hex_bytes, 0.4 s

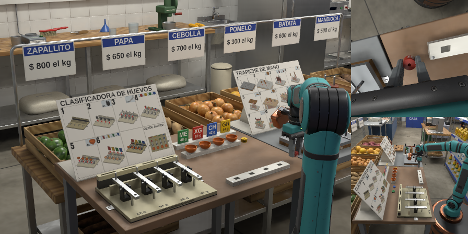R 458 724 1706, 0 100 0, -83 0 -56, 25. Camera 767, 0 32 95, 100 0 0

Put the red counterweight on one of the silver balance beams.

72BBF45F6800800800DCE
